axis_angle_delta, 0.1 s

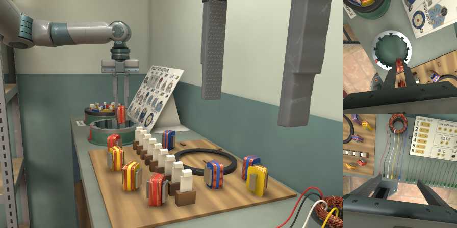R 466 -233 286, 0 0 -100, 0 -100 0, 128. L 492 528 141, 1 -1 -100, 96 -26 1, 24. Base. Camera 286 -477 331, 36 91 -21, 93 -37 3

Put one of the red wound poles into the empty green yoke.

right position: 0.0 0.0 0.0; rotation: -0.14 -0.99 -0.04 0.1
left position: -5.2 3.6 -0.3; rotation: -0.01 0.03 1.00 17.0; gripper: 0.0
base: 0.0 0.0 0.0
